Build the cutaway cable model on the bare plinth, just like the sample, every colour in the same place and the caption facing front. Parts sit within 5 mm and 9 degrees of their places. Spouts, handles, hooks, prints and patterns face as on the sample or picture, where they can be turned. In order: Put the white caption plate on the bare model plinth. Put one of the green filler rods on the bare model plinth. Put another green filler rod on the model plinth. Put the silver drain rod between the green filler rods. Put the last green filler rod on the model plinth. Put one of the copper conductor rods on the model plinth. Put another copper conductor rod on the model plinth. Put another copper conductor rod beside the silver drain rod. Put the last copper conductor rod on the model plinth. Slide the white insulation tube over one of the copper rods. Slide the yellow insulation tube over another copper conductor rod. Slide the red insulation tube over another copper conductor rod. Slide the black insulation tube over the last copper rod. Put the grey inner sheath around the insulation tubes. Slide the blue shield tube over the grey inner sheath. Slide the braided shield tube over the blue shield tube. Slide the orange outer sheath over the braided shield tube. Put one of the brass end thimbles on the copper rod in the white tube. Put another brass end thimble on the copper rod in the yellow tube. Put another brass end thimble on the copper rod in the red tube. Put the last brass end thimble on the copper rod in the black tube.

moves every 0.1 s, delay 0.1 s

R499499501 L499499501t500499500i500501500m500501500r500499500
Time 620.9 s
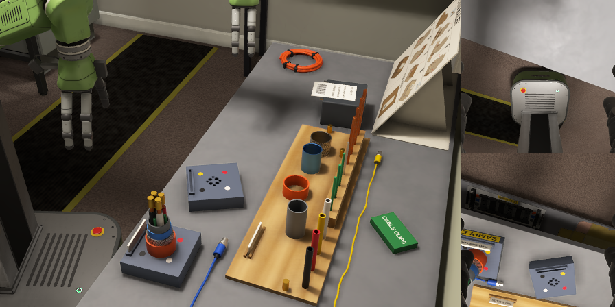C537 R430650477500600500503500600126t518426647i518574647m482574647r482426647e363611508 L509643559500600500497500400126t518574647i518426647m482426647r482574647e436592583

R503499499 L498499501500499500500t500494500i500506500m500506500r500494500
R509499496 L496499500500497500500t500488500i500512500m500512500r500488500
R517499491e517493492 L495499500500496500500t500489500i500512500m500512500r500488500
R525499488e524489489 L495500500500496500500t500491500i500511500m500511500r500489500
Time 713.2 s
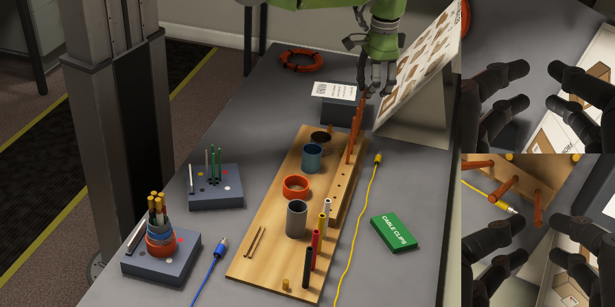C537 R585662530500600500480500598019t518482646i518518647m482518647r482482647e508590516 L603664628500600499600500503015t518516647i518485647m482485647r482515647e532619601

hold
Rt500505500i500495500m500494500r500506500
hold
Rt500505500i500495500
Rt500505500i500495500m500494500r500506500
Rt500505500i500495500m500494500r500506500
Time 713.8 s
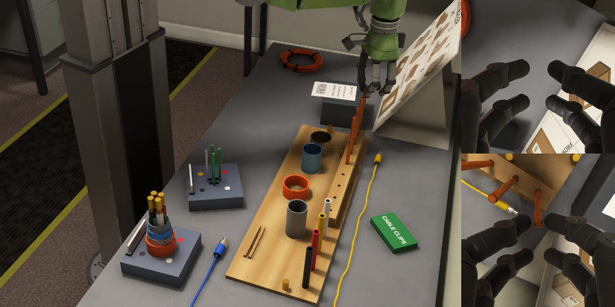C537 R585662530500600500480500598010t518487646i518513647m482512647r482488647e508590516 L603664628500600499600500503015t518516647i518485647m482485647r482515647e532619601

Rt500505500i500495500m500494500r500506500
Rt500499500i500499500m500494500r500506500
Rt500503498i500494497m500495497r500505497
Rt500505497i500492496m500494496r500506496
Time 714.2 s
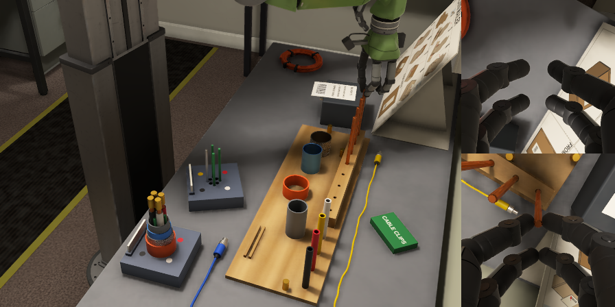C537 R585662530500600500480500598006t518489647i518511648m482507648r482493648e508590516 L603664628500600499600500503015t518516647i518485647m482485647r482515647e532619601

Rt500507497i500491496m500493496r500507496
R497498499i500492497
R497496499m500494498r500506498
R498495500
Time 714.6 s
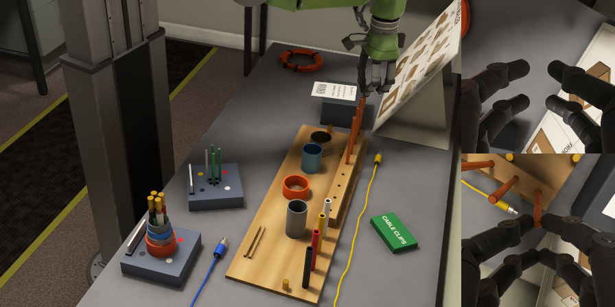C537 R584662530500600500480500598004t518490646i518510647m482506646r482494646e508590516 L603664628500600499600500503015t518516647i518485647m482485647r482515647e532619601

R499494500
R498495500
hold
R498498500
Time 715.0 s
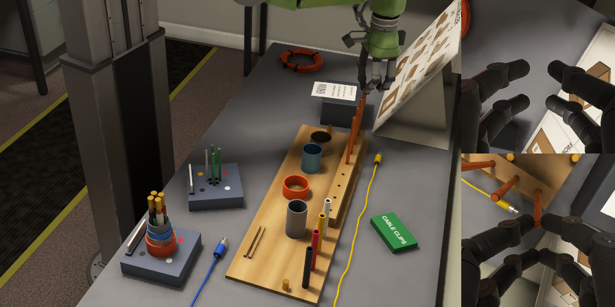C537 R584660530500600500480500598004t518490646i518510647m482506646r482494646e508590516 L603664628500600499600500503015t518516647i518485647m482485647r482515647e532619601

hold
hold
R498492499t500510497i500487495m500489495r500512495
R498484499t500515494i500479490m500481490r500519490
R496475499500501500500t500516492i500476488m500478488r500521488
